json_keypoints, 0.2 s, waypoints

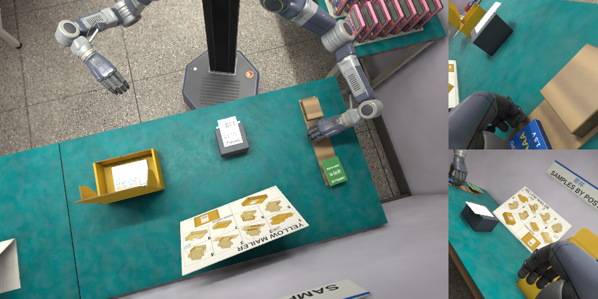R 368 -330 947, 26 34 -90, 56 71 43, 45, tips 15 17 125, 21 77 125, 4 77 125, -12 78 122, -27 80 110. L 429 486 799, 11 3 -99, -26 96 0, 70, tips 15 -4 124, 21 -89 125, 4 -90 125, -12 -90 122, -27 -92 108. Base. Camera 776 117 1937, -19 -3 -98, -11 99 0
{"right": {"points": [337.3, -370.8, 1055.7, 350.2, -353.4, 933.2, 386.7, -306.8, 961.1], "thumb": [15.3, 16.9, 124.8], "index": [20.6, 77.3, 125.3], "middle": [4.0, 77.5, 125.3], "ring": [-12.4, 78.4, 121.7], "little": [-27.2, 80.3, 109.6]}, "left": {"points": [415.7, 482.4, 917.8, 417.4, 529.7, 798.7, 441.0, 442.7, 798.6], "thumb": [15.3, -4.1, 124.5], "index": [20.7, -88.8, 125.3], "middle": [4.0, -89.7, 125.0], "ring": [-12.1, -90.5, 121.7], "little": [-27.5, -91.6, 108.4]}, "base": [0.0, 0.0, 0.000]}

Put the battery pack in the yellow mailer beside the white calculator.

{"right": {"points": [337.2, -370.8, 1055.6, 350.2, -353.4, 933.2, 386.6, -306.7, 961.2], "thumb": [15.3, 17.4, 124.5], "index": [20.5, 77.5, 125.3], "middle": [3.9, 77.0, 125.0], "ring": [-12.4, 78.2, 121.6], "little": [-27.3, 80.3, 109.5]}, "left": {"points": [415.7, 482.4, 918.4, 417.5, 530.0, 799.3, 441.2, 442.6, 799.1], "thumb": [15.5, -3.8, 124.5], "index": [20.7, -89.0, 125.3], "middle": [4.0, -90.1, 125.1], "ring": [-12.1, -90.3, 121.7], "little": [-28.0, -92.3, 108.0]}, "base": [0.0, -0.1, 0.000]}
